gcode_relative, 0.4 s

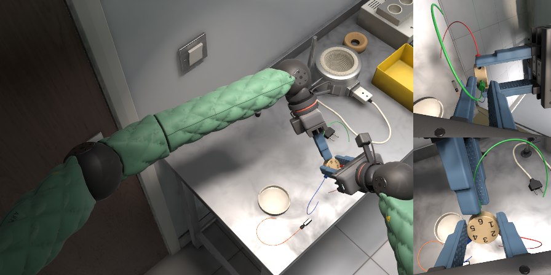R 712 -397 190, 56 45 -70, 63 -77 1, 39. L 734 -378 209, -55 -45 -70, -75 -10 66, 16. Camera 158 -187 1190, 52 9 -85, 8 -100 -6

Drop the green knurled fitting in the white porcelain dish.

T1 G91 G1 X0.1 Y0.1 Z0.0 A0.0 B0.0 C0.0 S29.4
T2 G91 G1 X0.1 Y0.7 Z0.3 A-20.0 B-26.7 C-28.8 S16.4
